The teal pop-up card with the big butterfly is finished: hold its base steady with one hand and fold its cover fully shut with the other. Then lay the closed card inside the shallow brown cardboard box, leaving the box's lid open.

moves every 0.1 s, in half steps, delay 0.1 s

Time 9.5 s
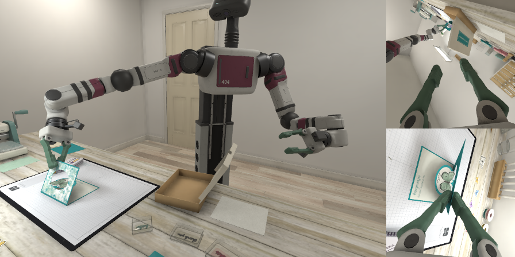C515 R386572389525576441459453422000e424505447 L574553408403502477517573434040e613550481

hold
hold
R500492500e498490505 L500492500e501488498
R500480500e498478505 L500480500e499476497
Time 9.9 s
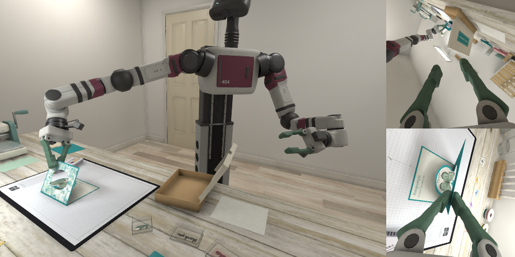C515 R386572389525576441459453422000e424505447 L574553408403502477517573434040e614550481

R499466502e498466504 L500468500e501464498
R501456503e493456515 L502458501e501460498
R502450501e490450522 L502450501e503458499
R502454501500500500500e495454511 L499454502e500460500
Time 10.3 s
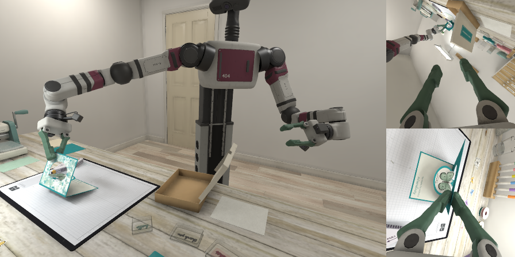C515 R386563389525576441459453422000e423498449 L574545407403502477517573434040e614543481

R500456500e498458504 L499458502e500460500
R500458500e499458502 L500458500e501460498
R500460500e500460500 L500460500e501460498
R500462500e500462500 L500462500e501460498
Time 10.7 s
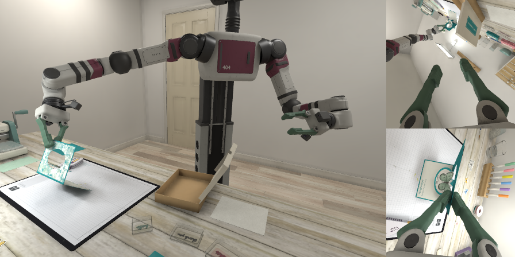C515 R386554389525576441459453422000e422488451 L574535408403503477517573434040e614534481

R502462501e500462500 L500462500e501460498
R502462501e500460500 L500460500e501458498
R500460500e501460498 L500460500e501458498
R500462500e502462496 L500462500e501460498
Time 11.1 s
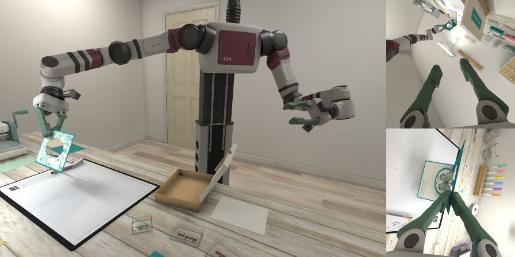C515 R386545389525576441459453422000e422479451 L574526408403503477517573434040e614525481

R500464500e502464495 L500464500e500460500
R500472500e511470481 L500472500e498460499
R500484500e510484483 L502486501e498474499
hold
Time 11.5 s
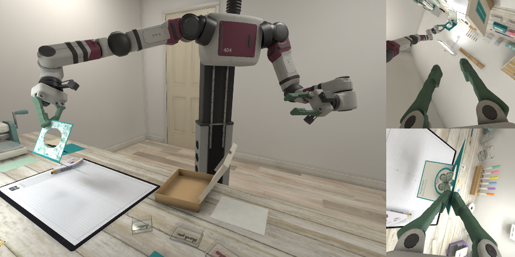C515 R386538389525576440459453422000e423471448 L574520408403502477517573434040e614516481

L500500500
hold
hold
R503496499
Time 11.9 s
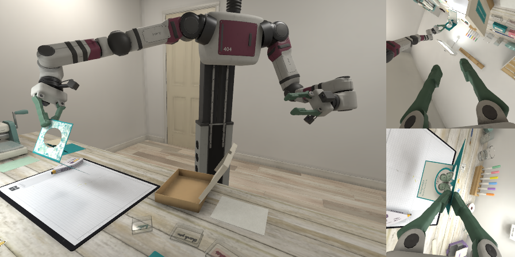C515 R386538389525576441459453422000e424471447 L574520408403503477518573434040e613515481

R522490495502494496500
R547482493503488493500
R570474490505484489500
R588468490508482486500
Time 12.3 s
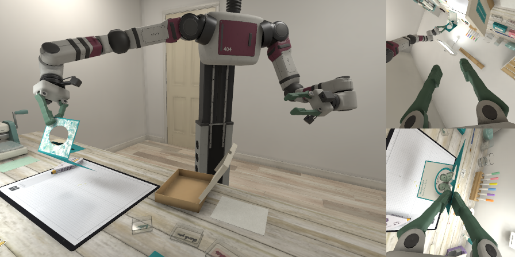C515 R393536388531577444462456419000e421468453 L574520408403502477517573434040e613515481

R599464486509478484500
R603462486507476484500
R603462486507476484500
R601462487508476486500
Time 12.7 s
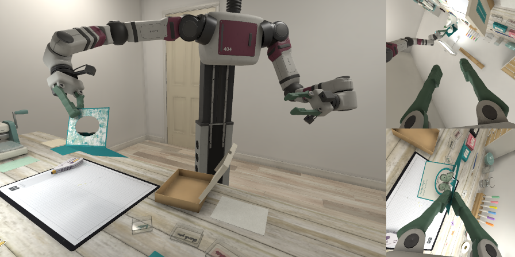C515 R415528385547576455471465411000e418460457 L574520408403502477517573434040e613515481

R601460487507476485500
R601460487507476485500
R600460489506476487500
R600460489505476489500
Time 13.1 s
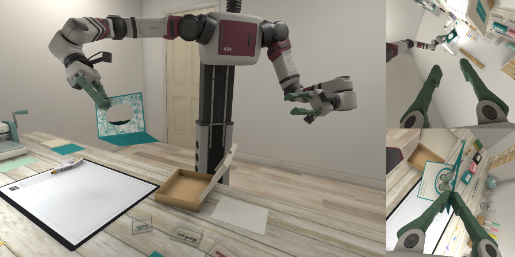C515 R437520382562572469485473405000e418455454 L574520408403502477518573434040e613515481

R599460490507476490500
R598462492507476490500
R599462495503476493500
R598462497501476494500
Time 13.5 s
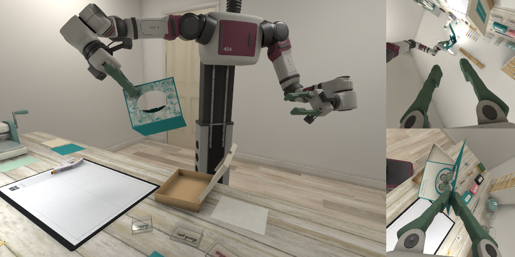C515 R459511380571569485501478402000e420458449 L574520408403503477518573434040e613515481

R597464498501478494500
R600468497500478496500
R602472498497478497500
R604476499495478498500
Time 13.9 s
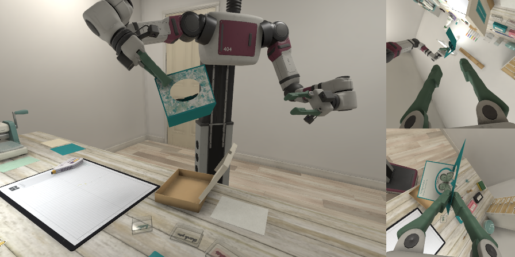C515 R481504379574567498517478404000e424466442 L574520408403503477518573434040e613515481

R603482501494478499500
R604488504491480500500
R604494504488482501500
R603498505484484501500 L500502500
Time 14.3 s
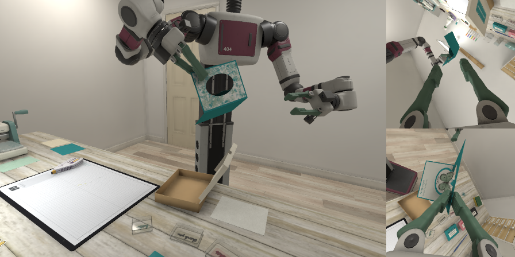C515 R504500379574567506533472410000e436480431 L574520408403503477518573434040e613515481

R604506508482488501500 L500516500
R602514512480490500500 L499534502
R600520513477494498500 L501552503
R591524513475498497500 L502560501
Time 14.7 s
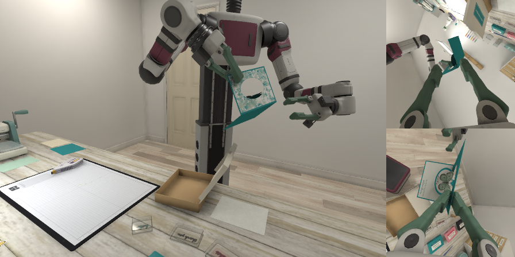C515 R527503381573568503541460418000e458496425 L574525408403502477517573434040e613515481

R571520513478500499500 L500552500
R549514509485500500500 L500538500
R524508505 L499520502
R505504502498500499500
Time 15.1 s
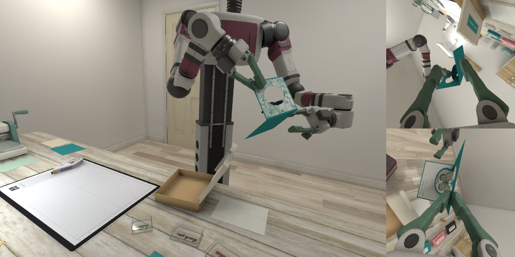C515 R541506383574567494541449424000e481509430 L574535408403502477517573434040e611515478

hold
hold
L479508493502500501496
L459514483502500501491
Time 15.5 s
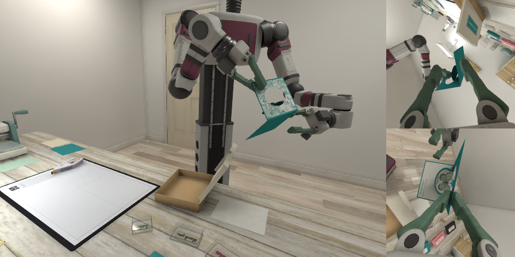C515 R541507383574567494541449424000e483509431 L573536408403503477518573434040e611515478

L447516476
L447514476504498502487
L458502487513498506500
L472488503523496513489
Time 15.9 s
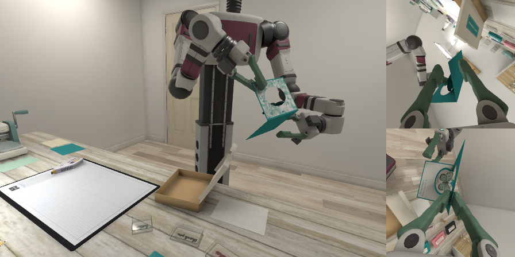C515 R541507383574567494541449424000e483509431 L562539403403501477516575436030e604515473

L483480512527494517500
L487476514528496520497
L488474512529496522500
L489472510532494521496
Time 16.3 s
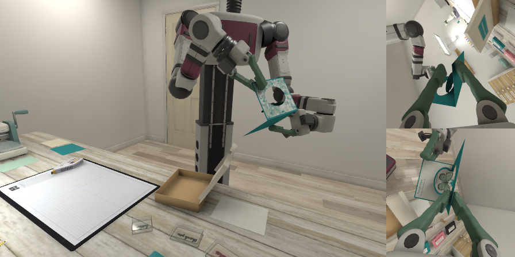C515 R541507383574567494541449424000e482509431 L558534405404494473507588454020e599517477

L490472508530496520500
L490472507529496522497
L492472503530496520500
L492472503527496519500
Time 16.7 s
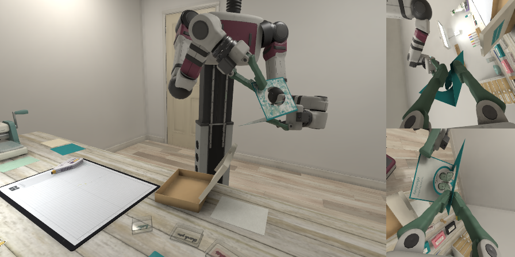C515 R541507383574567494541449424000e482509431 L556528407407486467494597476014e596520484

L493476501521496516500
L494484499515498511500
L496492498508498506500
hold
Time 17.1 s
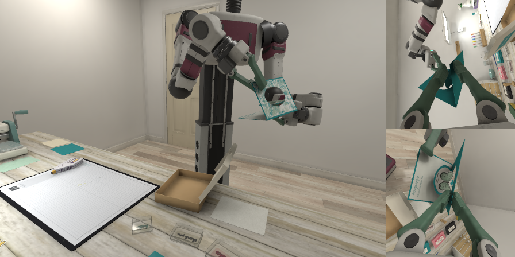C515 R541507383574567494541449424000e482509431 L554524407409482462485598491014e592521487

hold
L502500501500500500487
hold
hold
hold
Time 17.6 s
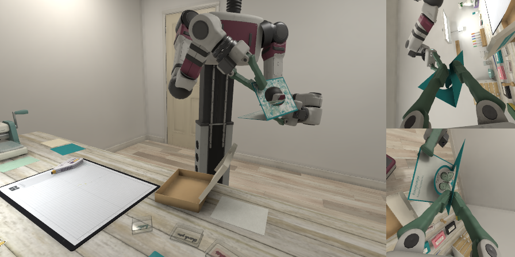C515 R541507383574567494541449424000e482509431 L555524407409482462484598491009e592521488

hold
hold
hold
hold
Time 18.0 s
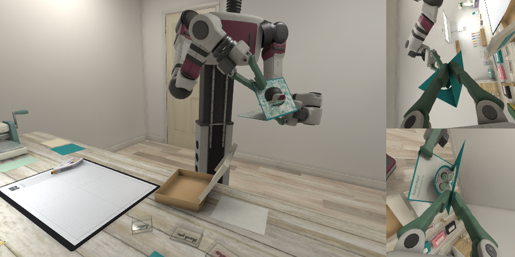C515 R541507383574567494541449424000e483509431 L555524407409482462484598491000e592521488

hold
hold
R495502506500500500510
R487504514500500500521
R485506518
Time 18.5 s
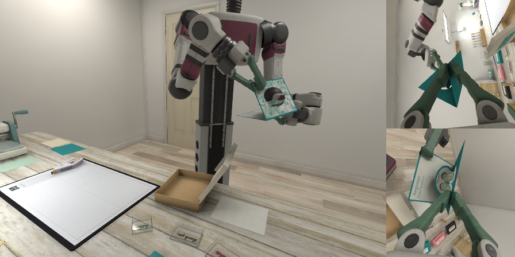C515 R541507384573568494541449424000e482510431 L555523407409482462484598491000e592521488

R485506518501498498534
R485506518502498496500
R485508519500500496540
R485512519496498494539
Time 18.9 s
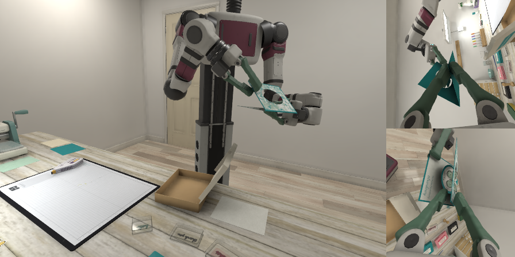C515 R537509388575566494540448425019e477511435 L555524407409482462484598491000e592521488

R484516521497498492540
R485516524497498492534
R486518522495498491532
R486524520491496487500
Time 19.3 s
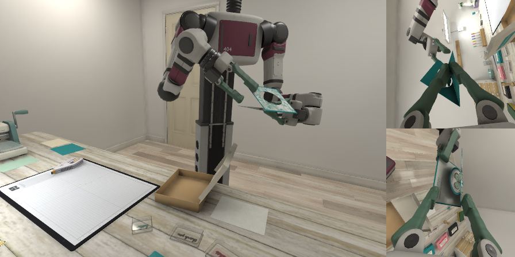C515 R534512392578562493538444427055e470513442 L555524407409482462484598491000e592521488

R488528521485494480500
R490532517480494476500
R492534514479494473495
R498530505477494474500
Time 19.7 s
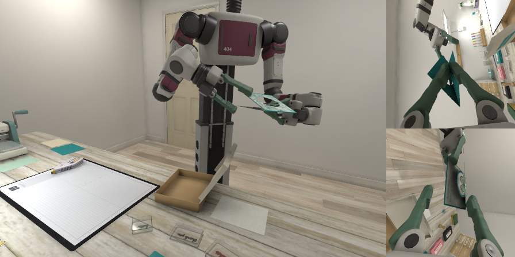C515 R532519396587548490531430436074e463515454 L555524407409482462484598491000e592521488

R502522495477494474487
R508516488477494474500 L500500500
R510514483477494474479
R511512481477494474500
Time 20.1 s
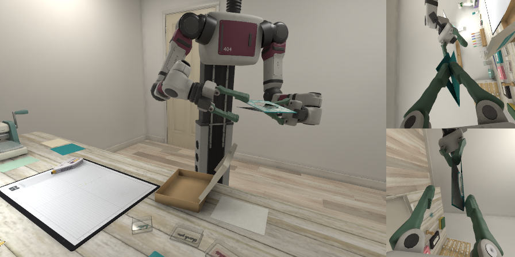C515 R532523395595527487518415451063e460515461 L555524407409482462484598491000e592521488

R512510479474494475482
R519510473476492476500
R524508467478488477483
R527506464478486477500
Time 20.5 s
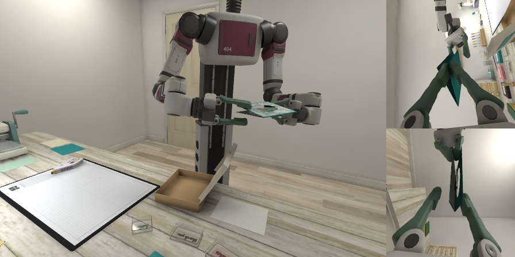C515 R536526390599505490502405468039e463516456 L554523407409482462484598491000e592521488

R527504464479488479489
R521500472480492482500
R515494482482496485493
R513492486483498488500
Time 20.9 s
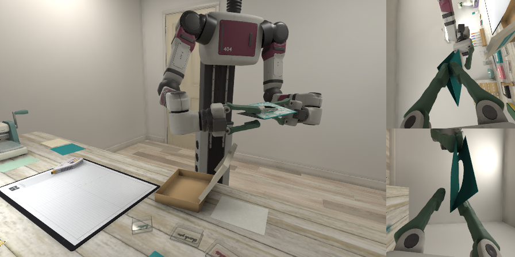C515 R541526383599488498488402483023e470513442 L555524407409482461484598492000e592521488

R512494488483496490494
R512496488484496491500
R509496489488498492500
R505498494
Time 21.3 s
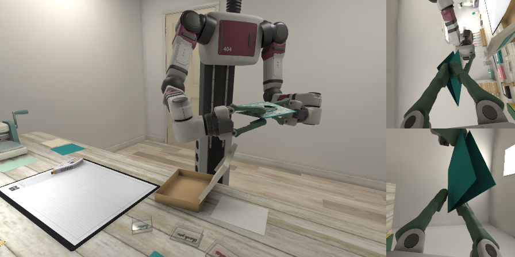C515 R544524380598480503480402495015e475511434 L554524407409482462484598491000e592521488

R503498499498500499500
hold
R499500502500500500485 L499498502500500500510
L500500500500500500506
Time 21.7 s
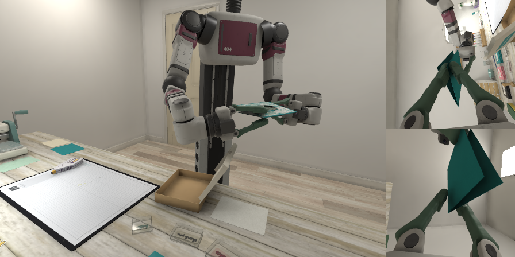C515 R544524380598479503479402497015e477510433 L554523407409482462484598491000e592521488

hold
hold
hold
hold
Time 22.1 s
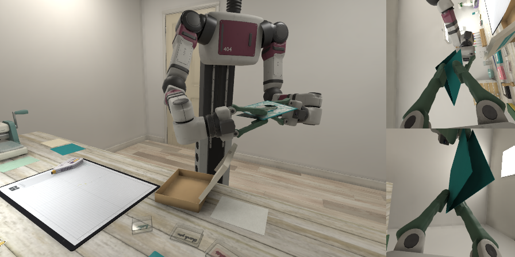C515 R544524379598479503479402497006e477510433 L555524407409482462484598492012e592521488

hold
hold
L501498503
L509498513
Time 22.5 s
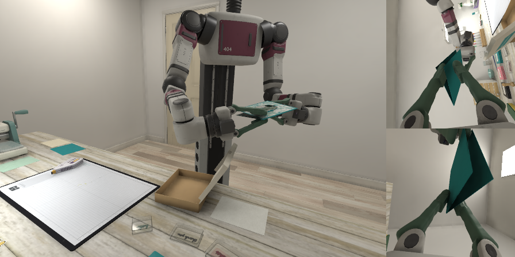C515 R544524380598479503479402496005e477510433 L554524407409482462484598491012e592521488

L519496526
L527496541
L534496551
L533496548
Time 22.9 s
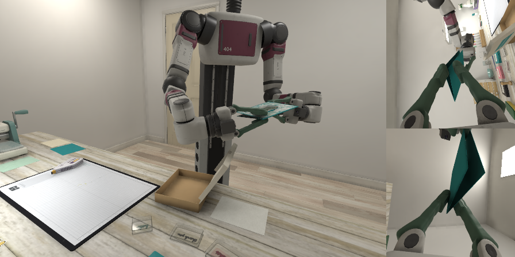C515 R544524380598479503479402497001e477510433 L558523413409483462485598492012e593521492

L524496535
L513496519
hold
L498500499
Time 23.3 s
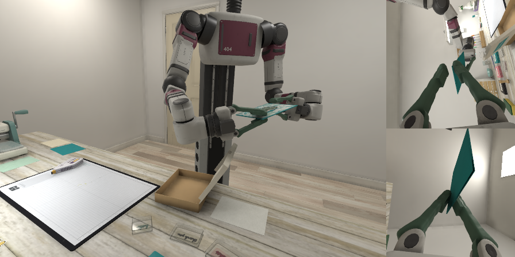C515 R544524380598479503479402497001e477510433 L563522419409482462485598491012e598522500

hold
hold
hold
R489496504493496506500 L516500507500500500508
R477492507484492510500 L534500513500500500520
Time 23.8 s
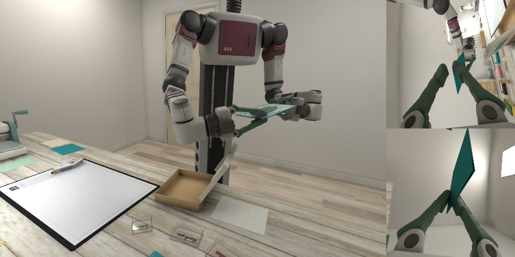C515 R544524380598479503479402497001e477510433 L563522419409482462484598491012e598522500

R466490511477488516500 L544500518
R458488514472486522500 L547500522500500500531
R451488515469484523500 L547500522
R449490514469484523500 L545500521499500502526
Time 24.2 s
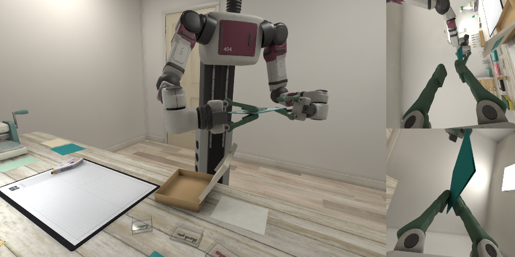C515 R537522382599493514492401511001e470508433 L572522423409483462485598492024e607520503

R448494512469484523500 L540500518
R447500511472482522500 L531500514
R443506509474480523500 L518500508
R439510507475482526500
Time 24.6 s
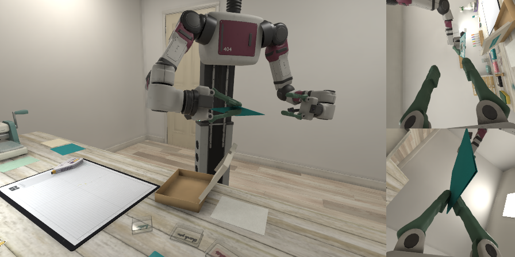C515 R526521385596516525507406533001e461503432 L581522426409482462484598491050e616517506

R438516507475482526500
R435520508478480525500
R432522504478480525500
R430524503479482528500
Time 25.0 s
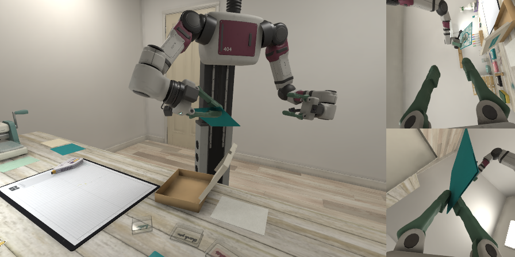C515 R512524386586539533518417552001e455499430 L581522427409482462484598491050e617517507

R430526503480482528500
R433532502481480527500
R449554496484482526500
R471578491487486523500
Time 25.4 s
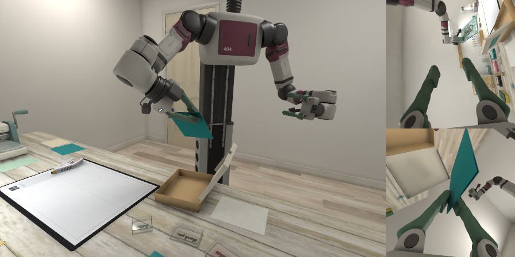C515 R496530387570561536526431567001e451495429 L581522427409482462484598491050e617517507

R504590486492492514500
R529590485
R534572487
R528550491499500502500
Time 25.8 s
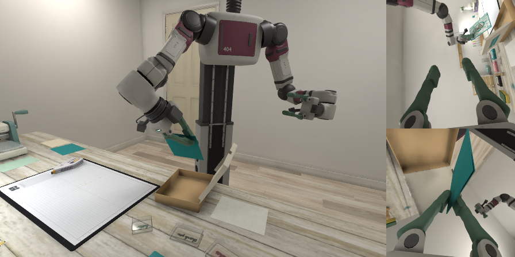C515 R495549385561570537527438573001e463500426 L581522427409482462484598491050e617517507

R515526496
R504508500
hold
hold
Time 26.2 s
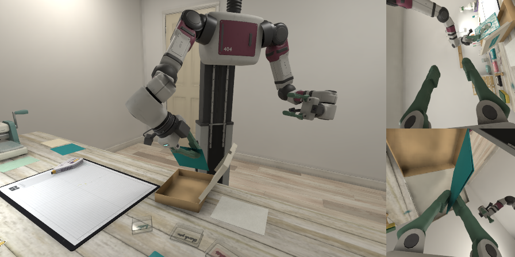C515 R498555383561570537528438573001e469500423 L582522427409482462484598491050e617517507

R503520508
R507538519500498500500
R507546523
R507548523
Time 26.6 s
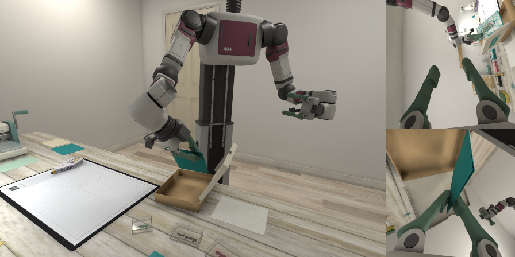C515 R499560385560571537527438574001e470502424 L581522427409482462484598491050e617517507

R505544518499500502500
R503538512498502504500 L500500500
R500528500499506506500
R499520493498508508533
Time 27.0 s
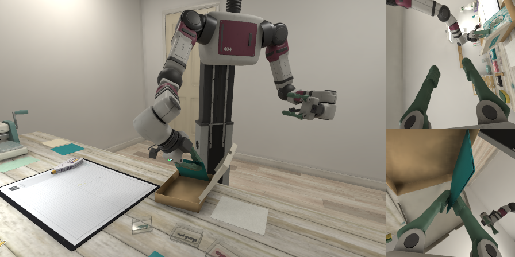C515 R500569389560571537528439574001e474504425 L581522427409482462484598491050e617517506

R499512493
R498504499499502502500
hold
hold
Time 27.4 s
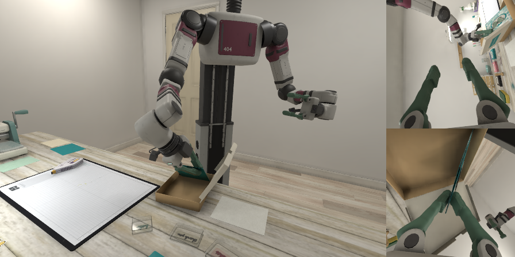C515 R500572388559573534533440573001e475503425 L582522427409482462484598491050e617517506

R501500498
hold
hold
hold
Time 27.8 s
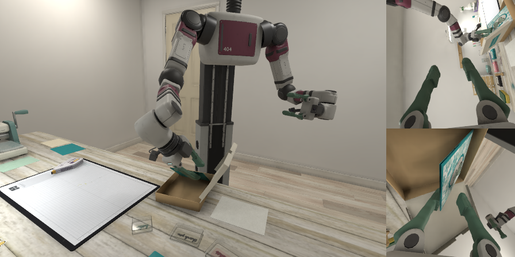C515 R500572388559574534533440573033e475504425 L581522427409482462484598491050e617517506

hold
R500500500499500502500
R497504497498500508500
R494508493497500516500
R492512490496498522500
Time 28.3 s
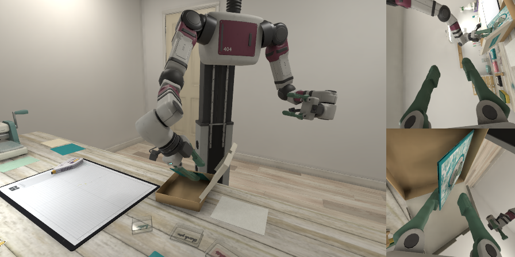C515 R500572388557575534535441573034e475504425 L581522427409482462484598491050e617517506

R490514489495498526500
R491514487494498528500
R490516489491496529500
R489520486488490525500
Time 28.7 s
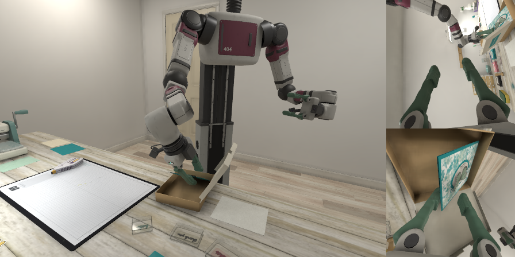C515 R497575385541586531544451576034e479505426 L582522427409482462484598491050e617517506

R488522488485486519500
R489522486481482513500
R490524489480480511500
R489526486482482510500
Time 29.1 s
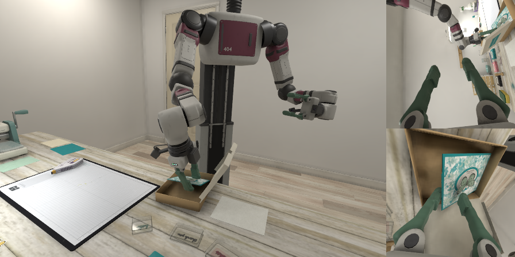C515 R495580382524594524542467584034e484507427 L582522427409482462484598491050e617517506

R490526484484486510500
R490526482484492510500
R494524484488496508500
R495516491493498506500
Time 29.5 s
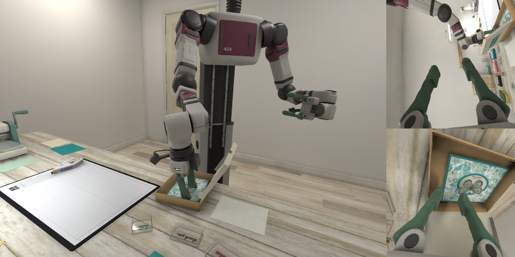C515 R493586379515598515535481592034e487508428 L581522427409482462484598491050e617517506

hold
R500500500
hold
R498496499
